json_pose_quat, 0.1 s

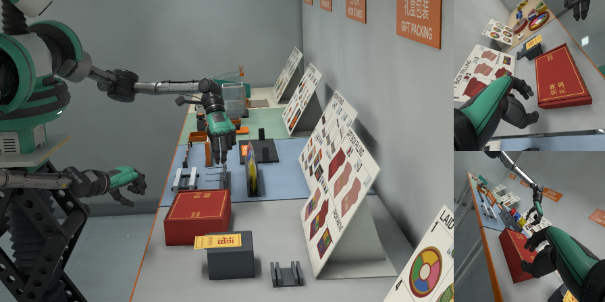R 291 -71 148, 32 47 -82, 46 68 57, 26, tips 15 26 124, 24 66 125, 7 67 125, -10 40 66, -21 39 59. L 494 193 172, 0 0 -100, -33 94 0, 36, tips 15 -21 124, 23 -72 125, 7 -72 126, -10 -40 66, -21 -39 60. Base. Camera 676 -1645 697, -8 96 -26, 100 7 -6
{"right": {"position": [0.291, -0.071, 0.148], "rotation": [0.087, 0.281, 0.912, 0.285], "gripper": 0.026, "thumb": [0.015, 0.026, 0.124], "index": [0.024, 0.066, 0.125], "middle": [0.007, 0.067, 0.125], "ring": [-0.010, 0.040, 0.066], "little": [-0.021, 0.039, 0.059]}, "left": {"position": [0.494, 0.193, 0.172], "rotation": [0.002, 0.169, -0.986, 0.001], "gripper": 0.036, "thumb": [0.015, -0.021, 0.124], "index": [0.023, -0.072, 0.125], "middle": [0.007, -0.072, 0.126], "ring": [-0.010, -0.040, 0.066], "little": [-0.021, -0.039, 0.060]}, "base": [0.000, 0.000, 0.000]}

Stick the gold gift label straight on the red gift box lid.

{"right": {"position": [0.323, -0.095, 0.145], "rotation": [0.141, 0.375, 0.856, 0.327], "gripper": 0.023, "thumb": [0.015, 0.029, 0.124], "index": [0.024, 0.065, 0.125], "middle": [0.007, 0.065, 0.125], "ring": [-0.010, 0.040, 0.065], "little": [-0.021, 0.040, 0.059]}, "left": {"position": [0.493, 0.193, 0.172], "thumb": [0.015, -0.022, 0.124], "middle": [0.007, -0.072, 0.125]}}
